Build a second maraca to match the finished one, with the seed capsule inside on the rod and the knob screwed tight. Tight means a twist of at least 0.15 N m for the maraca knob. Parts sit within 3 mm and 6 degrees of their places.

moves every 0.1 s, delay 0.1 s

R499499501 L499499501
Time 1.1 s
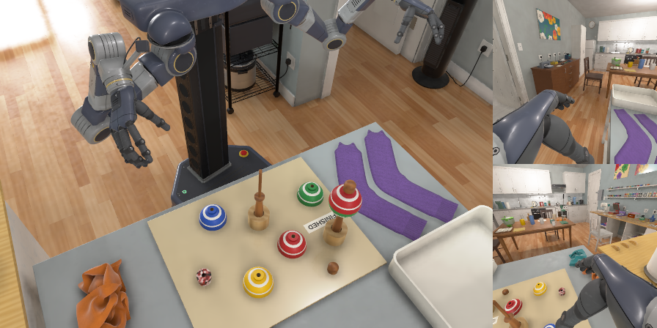C550 R450670405559577477478487403096t515488623i521606624m504606625r487607622l472604602e393704456 L633684527493574433410525537096t515512623i521394624m504394625r487393622l472396602e581722592

R499497501 L499497501
R499491501e500492500 L499491501e500492500
R500484501e501484500 L500484501e499484500
R500477501e500478499 L500477501e500478500
R499473501e500474497 L499473501e503475500
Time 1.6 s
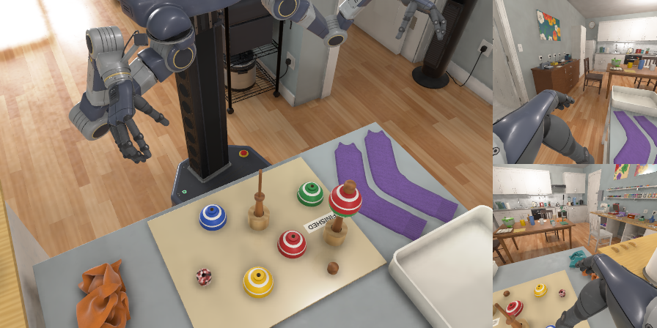C550 R450664405559577477478487403096t515488623i521606624m504606625r487607622l472604602e393700455 L633679527493574433410525537096t515512623i521394624m504394625r487393622l472396602e582718592

R499475501e500476498 L499475501e502477500
R500479501e500479500 L499478500e501479500
R499480501e500480500 L499479500e500480500
R499480501e500480500 L499479501e500480500
R499480501e500480500 L499480501e500481499
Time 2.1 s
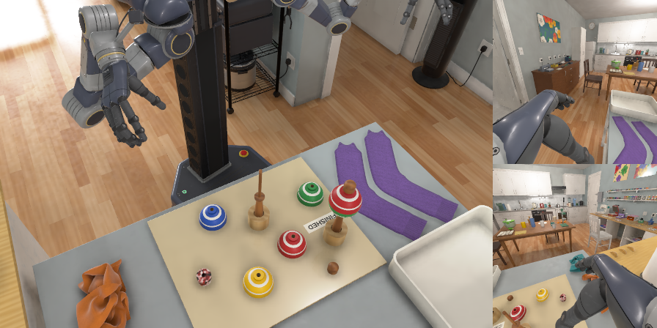C550 R450652405559577477478487403096t515488623i521606624m504606625r487607622l472604602e393687455 L633667527493574433410525537096t515512623i521394624m504394625r487393622l472396602e582705592

R499481501e500482501 L500482501e499482499
R499486501e501487503 L500487501e496486499
Le496493500
L499499501
hold
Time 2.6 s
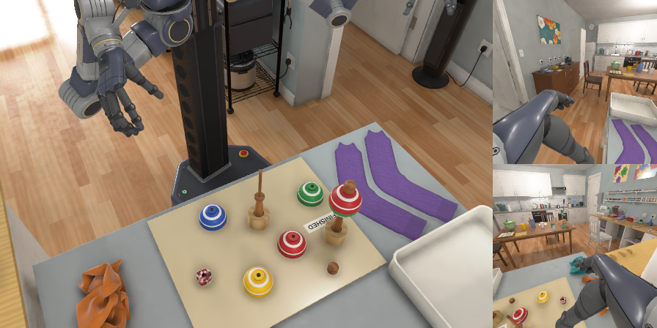C550 R450645405559577477478487403096t515488623i521606624m504606625r487607622l472604602e393680456 L633660527493574433410525537096t515512623i521394624m504394625r487393622l472396602e581697592

hold
hold
hold
Le497494514
L499499501e495488527
Le493485531
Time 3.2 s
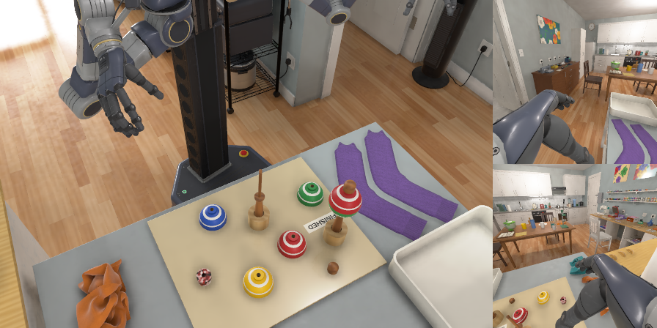C550 R450645405559577477478487403096t515488623i521606624m504606625r487607622l472604602e393680456 L633660527493574433410525537096t515512623i521394624m504394625r487393622l472396602e581696594

Le493483531
Le492480530
Le491478529
Le491476528
Le493480521
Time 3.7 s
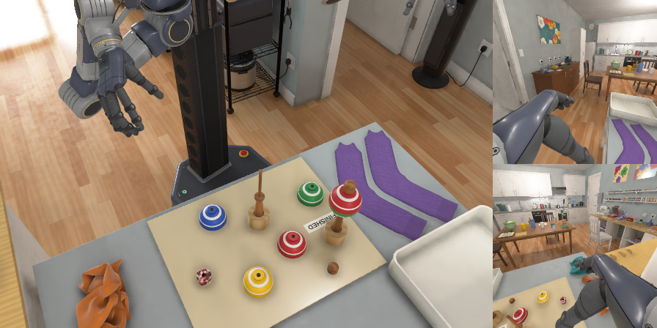C550 R450645405559577477478487403096t515488623i521606624m504606625r487607622l472604602e393680456 L633660527493574433410525537096t515512623i521394624m504394625r487393622l472396602e577686611

hold
hold
hold
B500500499
B502499491
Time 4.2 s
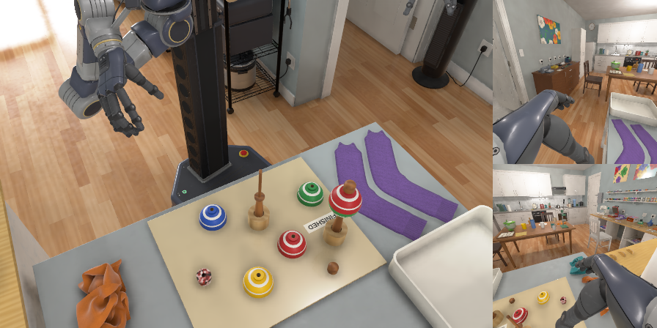C550 R450645405559577477478487403096t515488623i521606624m504606625r487607622l472604602e393680456 L633660527493574433410525537096t515512623i521394624m504394625r487393622l472396602e575681616

B505497477
B508496461
B511494448
B513493438
B514492432
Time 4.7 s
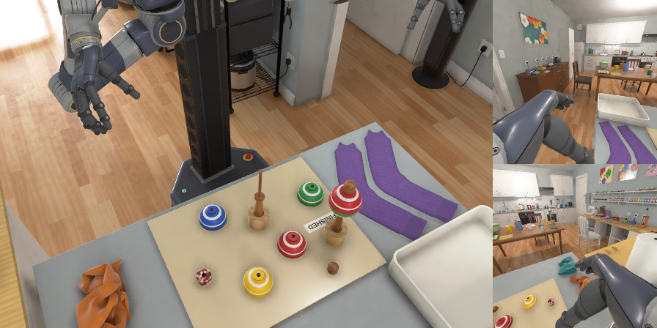C550 R433645406555577469466487407096t515488623i521606624m504606625r487607622l472604602e384680461 L630660502484574434416525548096t515512623i521394624m504394625r487393622l472396602e583681601

B514492430
B514492431
B513492436
B512493445
B509495457
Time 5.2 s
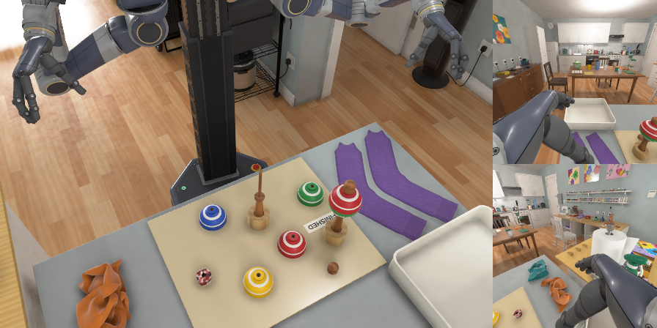C550 R399645412546577456443487418096t515488623i521606624m504606625r487607622l472604602e367680479 L615660456468574441431525568096t515512623i521394624m504394625r487393622l472396602e594681564

B506497471
B503499486
hold
hold
hold
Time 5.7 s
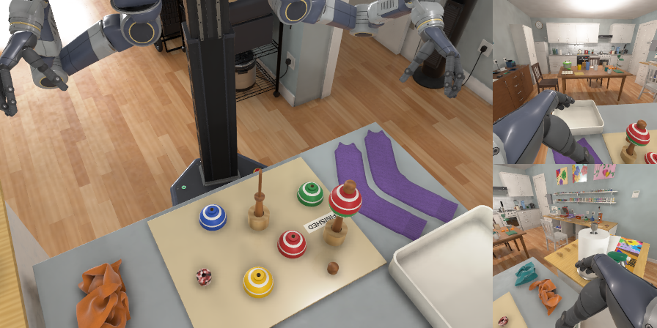C550 R390645416543577453438487423096t515488623i521606624m504606625r487607622l472604602e361680486 L608660444464574443436525573096t515512623i521394624m504394625r487393622l472396602e596681549

hold
hold
hold
hold
hold
B500500491
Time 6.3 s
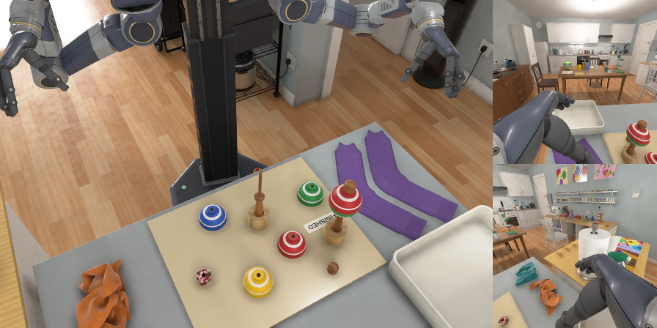C550 R390645415543577453438487423096t515488623i521606624m504606625r487607622l472604602e361680486 L609660444464574443436525573096t515512623i521394624m504394625r487393622l472396602e596681549

B500500475
B500500461
B500500456
R499500501 B500500463
B500500479
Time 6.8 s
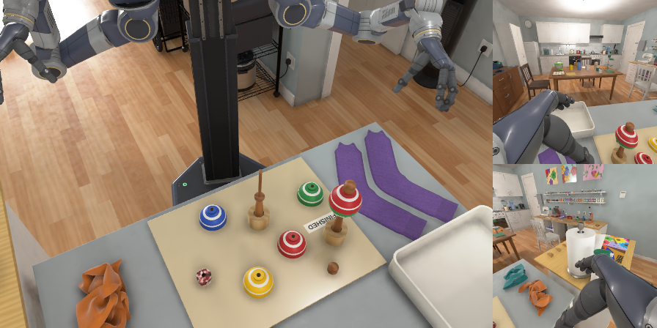C550 R379645424538577449430487429096t515488623i521606624m504606625r487607622l472604602e357680498 L599660431459574447444525579096t515512623i521394624m504394625r487393622l472396602e597681537

hold
hold
hold
hold
hold
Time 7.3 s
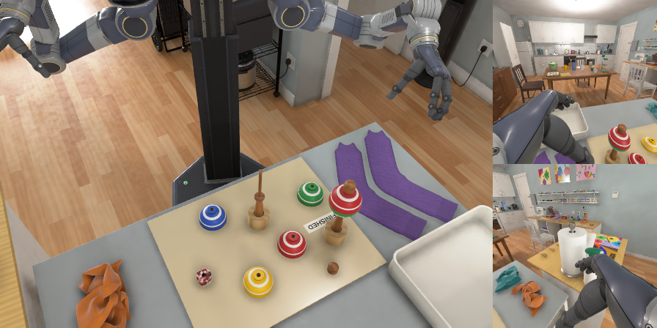C550 R375645428536577448428487432096t515488623i521606624m504606625r487607622l472604602e356680502 L596660426457574448446525581096t515512623i521394624m504394625r487393622l472396602e597681533

hold
Li499500500m500510500r500504501
Li497500500m500534493r500524499l501512505
Li495500500m501555471r501557481l504543504
Li495500500m502548457r502559455l507562480
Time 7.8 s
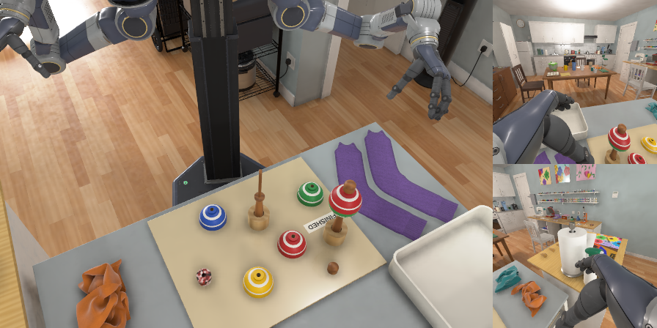C550 R375645428536577448428487432096t515488623i521606624m504606625r487607622l472604602e356680502 L595660426457574448446525581096t515512623i520394624m504408624r487401623l472398604e597681533

Lm502526462r503537450l505549456
Lm501507480r501511468l503521457
Lm500502493r501501489l500501476
Lm500500495r500500497l501500495
Lm500500496r500500498l501500498
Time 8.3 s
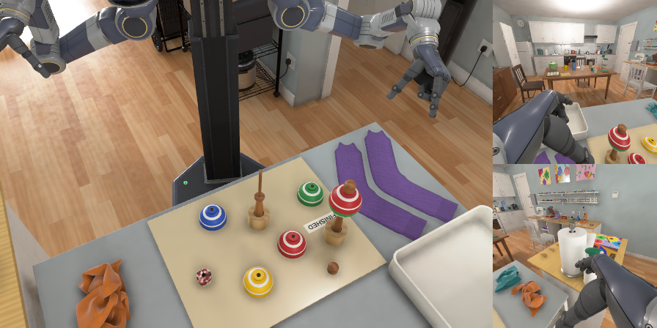C550 R375645428536577448428487432096t515488623i521606624m504606625r487607622l472604602e356680502 L595660426457574448446525581072t515512623i515395624m506456578r490461570l478462562e597681533

Rr500498500 Lr500500498l500500498
Ri501500500m501500500r500475500l501490505 Lr500500498l500500498
Ri502500500m502500500r501445484l504460505 Ll500499499
Ri502500500r502441458l507438483 Lr500499499
Rr502463446l506449456 Lr500499499
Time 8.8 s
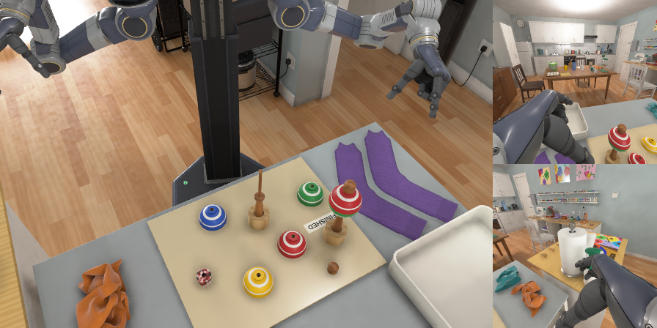C550 R375645428536577448428487432096t515488623i522605624m505606625r488577620l473589609e356680502 L595660426457574448446525581072t515512623i515395624m506456574r490461567l479461560e597681533

Rr501488463l503477457
Rl500498474
Rr500501497l500500494
Rr501500499l501500498 L499501501t500497501i500508502
Rl501500498 L493509502501497501500t500489502i500517502
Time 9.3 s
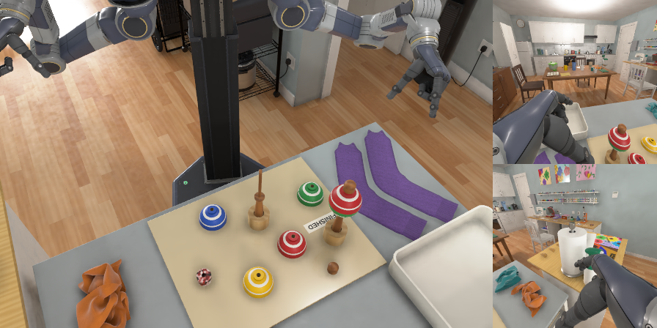C550 R375645428536577448428487432096t515488623i523606624m506606625r490540567l478539562e356680502 L595660426457574448446525581072t515512623i515395624m506456574r490460567l479461560e597681533

Rr500500499l501500498 L485520502501493502500t500489501i500516501
Rl500500499 L479531501502490503500t500488500i500511500
Rl500501499 L475537499503489504500t500490500i500510500
L472539495503488504500t500489500i500512500e485523501
L472540492503488504500t500488500i500511500e485523496
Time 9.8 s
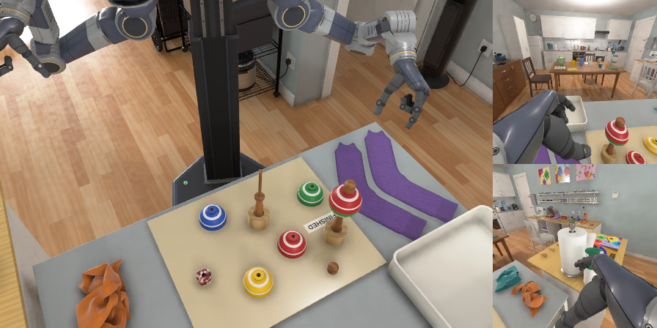C550 R375645428536577448428487432096t515488623i523606624m506606625r490540566l479539560e356680502 L587673426460574445435520574046t515497624i515415626m506456574r490460567l479461560e592690535

L472540491503488503500t500490500i500505500e483526490
L472540490503487503500t500490500i500504500e480528485
L471540491503487504500t500494499i501510498m500500499r500500499l500500499e476529483
L471540493503487504500t500501500i500502500m500500501l500501500e472530485
L471541498503487504500t500497499i500504499m500500501e466530489
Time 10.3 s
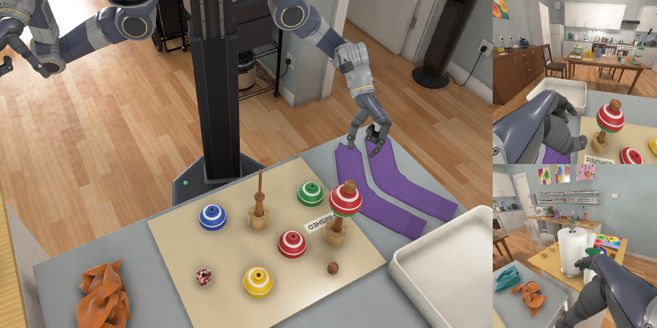C550 R375645428536577448428487432096t515488623i523606624m506606625r490540566l479539559e356680502 L572695421468574441419511557024t515481624i515428625m506456574r490460566l479460559e581705530

L470540503503487504500t500498500i499496501e461528495
L471539510504487503500e458524503
L472538515503487503500e471513510
L474535518502491502500e505494516
L477534519e531479515
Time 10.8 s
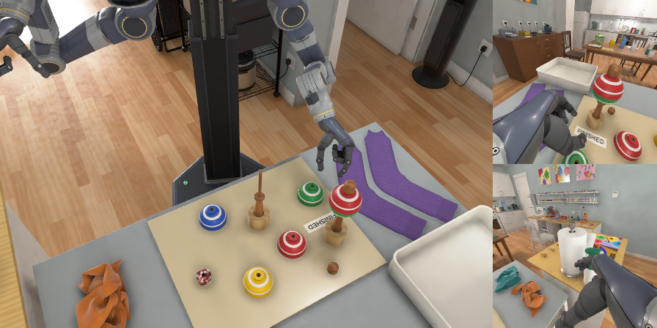C550 R375645428536577448428488432096t515488623i523606624m506606625r490540566l479539559e356680502 L556717423478575438407501536023t515479624i515427626m506456575r490460566l479461560e562718530

L485532515501500501500e533478509
L492529508e524484502
L496518503e513491499
Le504496499
hold
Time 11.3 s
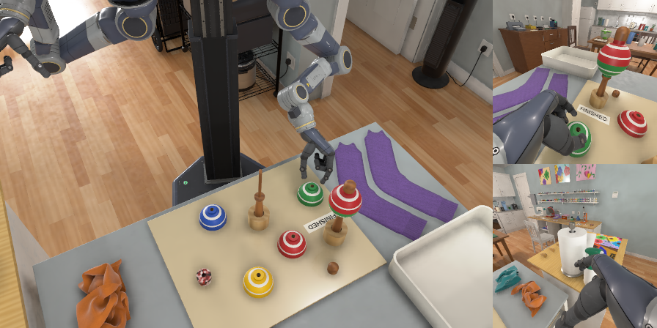C550 R375645428536577448428487432096t515488623i523606624m506606625r490540566l479539559e356680502 L548732429479576438406500533023t515479624i515427626m506456575r490460566l479461560e575710534

hold
hold
hold
L501499501
L502499502
hold
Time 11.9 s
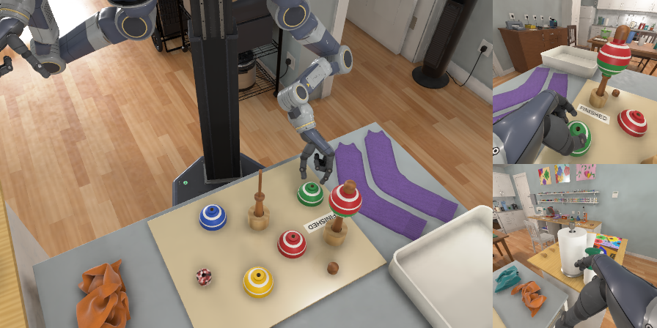C550 R375645428536577448428488432096t515488623i523606624m506606625r490540566l479539559e356680502 L548732429479576439406500533023t515479624i515427626m506456575r490460566l479461560e575709534

hold
hold
L499508499e505498495
L499517497e510495491
L499518497e510494491
L500514499e507494493
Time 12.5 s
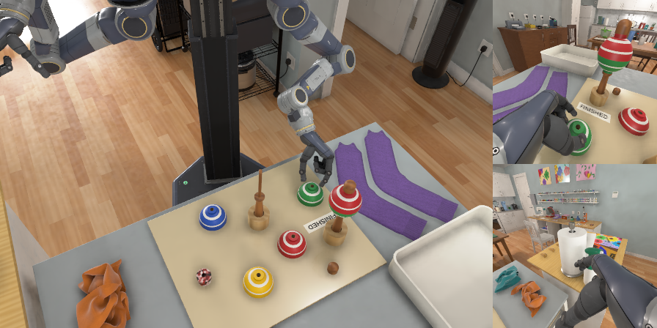C550 R375645428536577448428487432096t515488623i523606624m506606625r490540566l479539559e356680502 L548736428479576439406500533023t515479624i515427626m506456575r490460566l479461560e577708533

Le504497497
L500502501
hold
Lt500496500i500506499
L501499501500499500500
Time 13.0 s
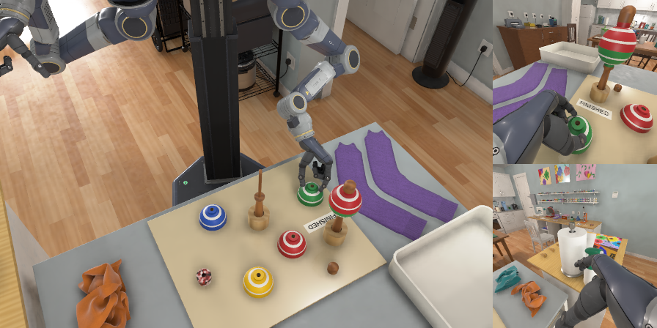C550 R375645428536577448428487432096t515488623i523606624m506606625r490540566l479539559e356680502 L548740428479576439406500533023t515479624i515427626m506456575r490460566l479461560e579707531

Lt500496500i500506500
Lt500496500i500504500
L500500501i500504500
Lt499497500i500505500
Lt500496500i500499500
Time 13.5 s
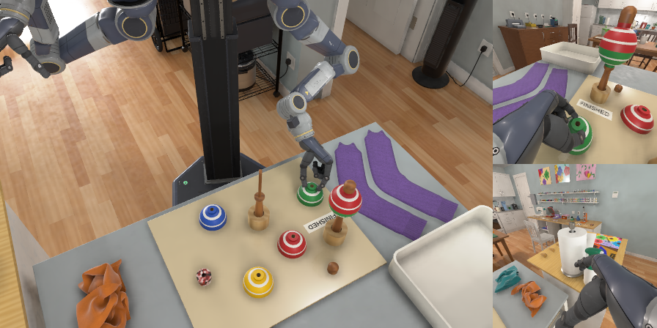C550 R375645428536577448428487432096t515488623i523606624m506606625r490540566l479539559e356680502 L548739428479576438405500532013t516474624i515434625m506456575r490460566l479461560e579707531

Lt499500500i500501500
Lt500496499i501505499m500500499l500499499
Lt500494498i501508498m500500497r500500498l501499498
Lr500500497l501500497
Li500507498m500500497r500500497l500500497e505496497
L500499501t500493499i500508498m500500497r500500497
Lt500492498i501509497m500500497r500500497l500499498e505496497
Lt500490498i501510497m500500497r500500497l501499498
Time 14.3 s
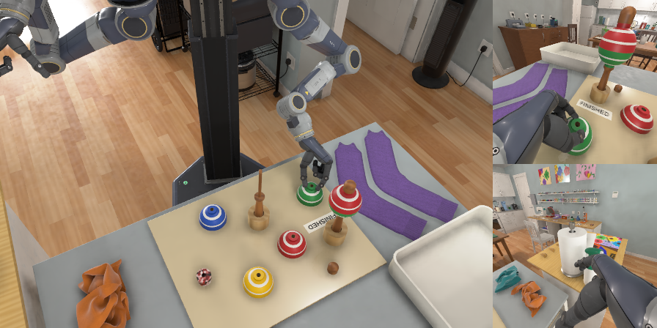C550 R375645428536577448428488432096t515488623i523606624m506606625r490540566l479539559e356680502 L548739428479576438405500532011t515472624i515436625m506456571r490460562l478461556e580706530

Lt501494499i501506499m500500497r500500497l501499498
Lt500495499i500504499m500500497r500499498l500499498
hold
Lr499498499
Lt501495499
L500500501
hold
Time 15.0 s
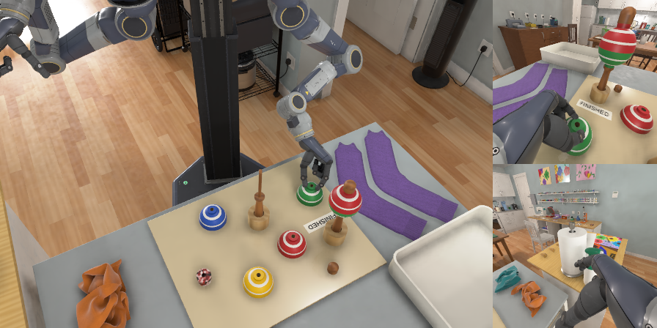C550 R375645428536577448428487432096t515488623i523606624m506606625r490540566l479539559e356680502 L548739428479576438405500532011t515472624i515436625m506456566r490458558l478459553e581705529

hold
R513502496501499495500t500504501i500495501m500498500 L500499501
R527505490503497489500t500517504i500489503m500491501r500500498l500500499 L500498501
R537507486504496486500t500504501i500496501m500498500r501500500l500499500e499497488 L500495500
R541508484504495484500t500498500i501502500m500499500r500500501e500496489 L501490500
R543509484504495483500r500500501l500500501e503501484 L501480501499501504500
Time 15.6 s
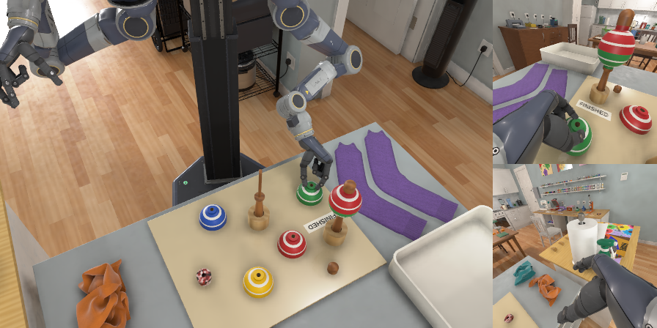C550 R388648423550572453430502429089t515497625i523598626m506602626r490540565l479539559e356679497 L548738427479576439405500532011t515472624i515436625m506456566r490458558l478459553e581706529

R543510484504495482500e507507479 L502471499498501508500
R544511483505495482500 L503466493497501512500
R544511483505495482500 L502465488496501516500t500494499i501505499r500500501
R544511483504495482500 L500465485496502518500t500493498i501507498r501500500
R543512483504496483500 L498465483496502518500t500492498i501508498m500499498r500500499l500500499e504499487
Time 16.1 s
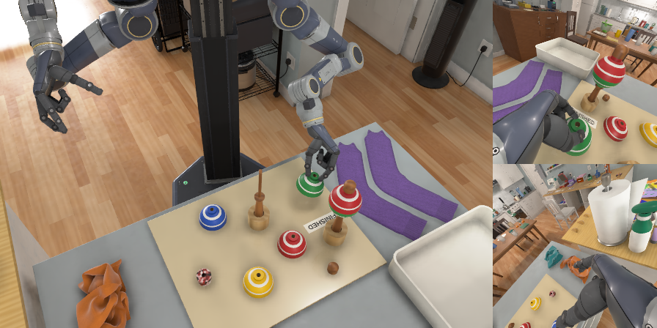C550 R412653413576554464443530424096t515491624i524602626m506602626r490540566l478539560e360683486 L548721423463567436408481534011t515472624i515436625m506456566r490458558l478459553e582705530

R543512483505496483500 L495465484496502518500t501491498i501510498r500499498e505498482
R543511483505495482500 L492466484496501518500t501489497i501511497m500499498l500499499e504498481
R544511483504495482500 L489466485495501518500t501488497i502512497e503498480
R544511483504495483500e529524484 L487467486495502518500m500500499r500500499e503498480
R544511483504496483500e530523485 L485468487496502518500e502498480
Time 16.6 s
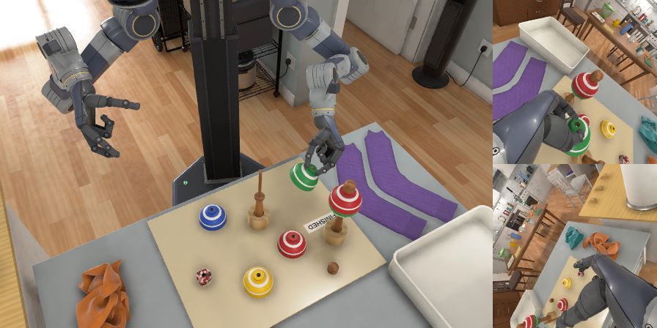C550 R437659403593528476464553423096t515491624i524602626m506602626r490540566l478539560e371693475 L543702414441546433420455539010t515471624i515437625m506455564r490457557l478458551e584704520

R545510484504496482500e528521490 L483469487496502518500l500500499e501498479
R545510485504496482500 L480471488496502518500e499500480
R545509487504496482500 L478471489495501518500e497501480
R546508490505496483500 L476472490495501518500
R545506493504496484500 L474474491496502519500
